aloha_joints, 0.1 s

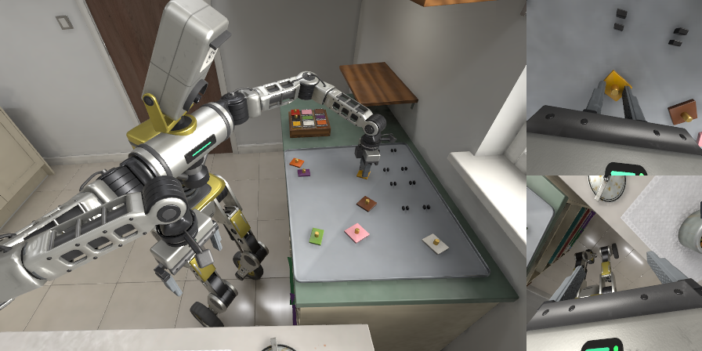R joints 130 65 -106 126 -64 97 -119, 320 -244 243, 0 0 -100, 0 -100 0, 110. L joints 90 68 -106 78 93 -74 44, 456 464 24, 0 0 -100, 57 -82 0, 31. Torso joints 412. Base. Camera 634 -375 753, -47 57 -67, 82 57 -8
[1.566, 1.189, -1.847, 1.364, 1.630, -1.297, 0.769, 0.28, 2.276, 1.128, -1.845, 2.196, -1.117, 1.698, -2.085, 1.00, 0.412, 0.000, 0.000, 0.000]

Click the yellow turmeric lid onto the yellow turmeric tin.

[1.569, 1.196, -1.846, 1.375, 1.624, -1.291, 0.774, 0.00, 2.276, 1.128, -1.845, 2.196, -1.117, 1.698, -2.085, 1.00, 0.412, 0.000, 0.000, 0.000]
